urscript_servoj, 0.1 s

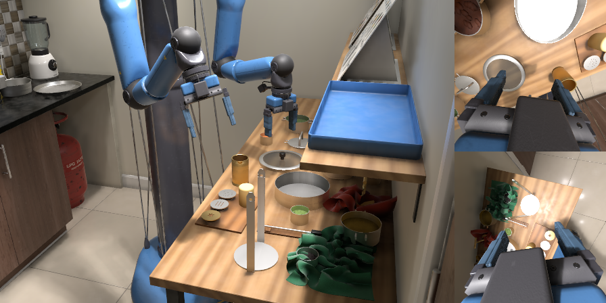R joints -10 7 126 0 -108 34, 507 -140 347, 42 7 -91, -36 -90 -24, 94. L joints 6 -20 126 0 -106 -6, 307 238 191, 0 0 -100, 0 -100 0, 94. Torso joints 812. Base. Camera 1414 -647 740, -78 47 -41, 53 85 -2
servoj([-0.1753, 0.1233, 2.1941, -0.0013, -1.8826, 0.6014]) # right
rq_move(0) # right
servoj([0.1000, -0.3421, 2.1946, 0.0001, -1.8535, -0.0998]) # left
rq_move(0) # left
set_torso([0.812])
set_base([0.000, 0.000, 0.0000])

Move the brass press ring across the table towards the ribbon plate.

servoj([-0.1750, 0.1319, 2.2039, -0.0003, -1.9006, 0.6018]) # right
servoj([0.1003, -0.3412, 2.2108, 0.0001, -1.8692, -0.1000]) # left
set_torso([0.787])
set_base([0.000, 0.000, -0.0006])
